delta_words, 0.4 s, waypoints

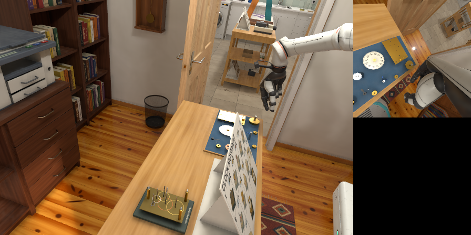R 517 556 1031, 19 87 -45, 4 45 89, 22, tips 21 36 176, 21 97 178, 9 62 106, -14 57 94, -31 55 84. Base. Camera 1537, 6 54 84, 99 -10 0

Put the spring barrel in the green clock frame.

R down 53 away 91 tipaway 21 ccw 6 tipright 15 open 1t500501500i500500500m500500500r500500500l500500500
